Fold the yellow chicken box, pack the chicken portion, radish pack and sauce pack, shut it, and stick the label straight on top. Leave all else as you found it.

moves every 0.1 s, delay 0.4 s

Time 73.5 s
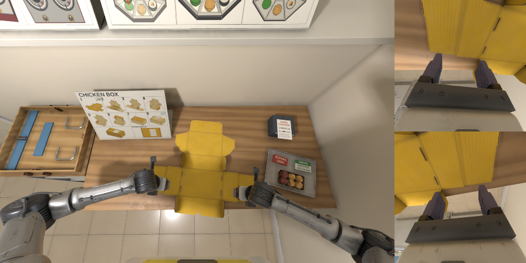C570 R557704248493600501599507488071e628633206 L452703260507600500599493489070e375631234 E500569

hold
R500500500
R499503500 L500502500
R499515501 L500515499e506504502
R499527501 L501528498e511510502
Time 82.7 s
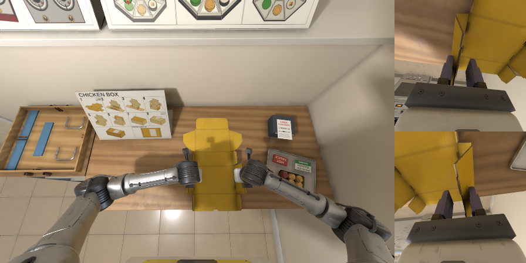C570 R550692264499600500600501499044e619639221 L492692264499600500600501499038e412649248 E500569

R502500500 L498500499
R506501500 L494500499
R515502500 L485502500
R524504500 L475505500500500499500
R531509500500500502500 L469509500500500497500
R532511500500500504500 L468510500500500496500
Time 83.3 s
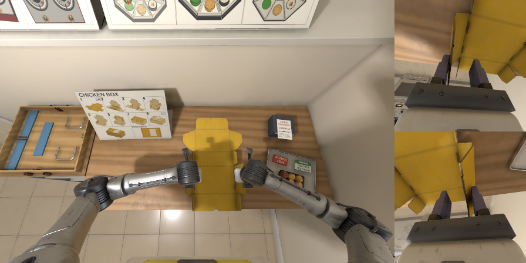C570 R551692264499600500600501499044e620638220 L491692264499600500600501499044e411649248 E500569

R530503500500500505500 L471503500500500496500e467486490
R524493501500500504496 L476493499501500496496e472485494
R512483504497500501500 L488483497503500498500
R500479507493500499500 L500480492506500501500
R490487514489500498500 L511487487511500503500
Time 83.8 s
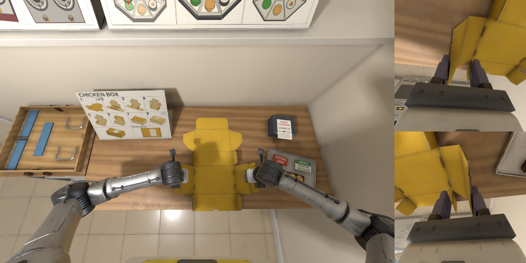C570 R567695263494600500600506500044e631628215 L475694264505600500600495499044e395644242 E500569

R483498518485500497500 L517499483515499503500
R480504519483499496500 L519505480517499503500
R480506521483499497500 L518507479517499504500
R482510523483500498500 L518510478517499503500
R484513524483500498500 L517513476518500501500
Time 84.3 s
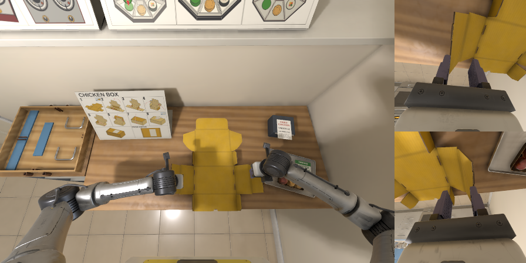C570 R564689270496598481600504499040e628629223 L478689258503598519600497499040e394645239 E500569

R485517525483499499500 L514517475518500501500e515513481
R486520525483499500500e463504538 L512520474517500500500e515512481
R488521527483500500500e462499541 L512522474517500500500e515511479
R490521527483500499500e456499539 L512521474517500500500e517511478
R490520525485500499500 L510519476516501500500e517510480
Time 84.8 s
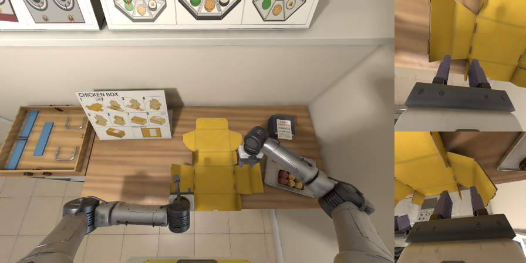C570 R555696283499587450600501499040e609639242 L486696245499587550600501500040e404654229 E500569

R491518522487500500500 L508517478514501500500e515508482
R493513517490500500500 L507513483511500500500e514506486
R497507508495500499500 L505507491
hold
R501501500 L500500500
